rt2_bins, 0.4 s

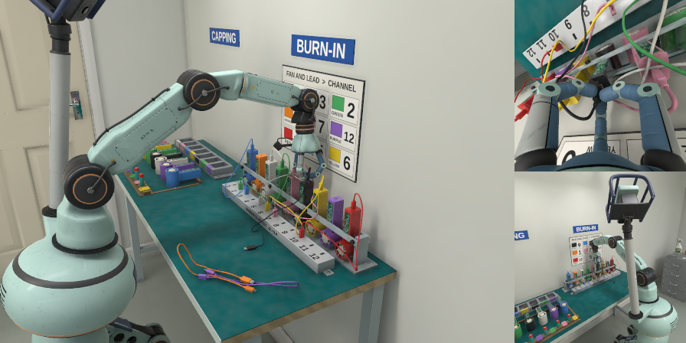R 608 -78 172, -3 -18 -98, 84 53 -12, 7, tips 0 -13 132, 7 4 126, -11 8 132. Base. Camera -134 -1077 683, 45 81 -37, 87 -49 -1

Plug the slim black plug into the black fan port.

0 127 129 126 128 128 123 254 128 128 128 128 128 128 128 128 128 128 128 128
